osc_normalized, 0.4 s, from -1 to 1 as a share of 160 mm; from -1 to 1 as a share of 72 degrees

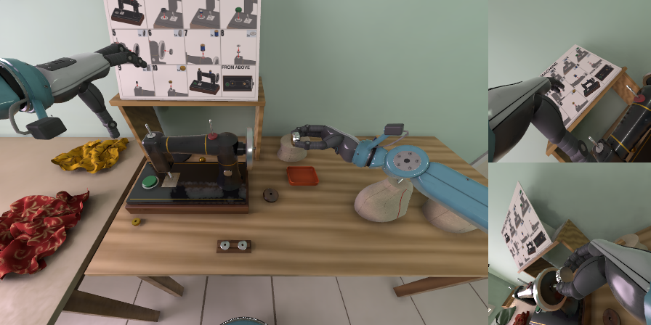R 547 -141 253, -1 100 -9, 99 -1 -15, 30, tips 15 24 124, 23 69 125, 6 68 125. L 534 236 367, 56 -18 -81, -77 26 -58, 96, tips 15 32 111, 21 -124 111, 4 -125 112. Base. Head 0 46. Camera 184 0 539, 70 0 -72, 0 -100 0

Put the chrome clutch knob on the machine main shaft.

[-0.006, 0.093, 0.006, 0.047, -0.171, -0.001, 0.68, 0.000, 0.000, 0.000, 0.000, 0.000, 0.000, 0.000, 0.007, -0.003, 0.000, 0.000, 0.000, 0.000, 0.000, 0.000, -1.00, 0.000, 0.000, 0.000, 0.000, 0.000, 0.000, 0.000, 0.000, 0.000, 0.000, 0.000, 0.000, 0.000, 0.000]
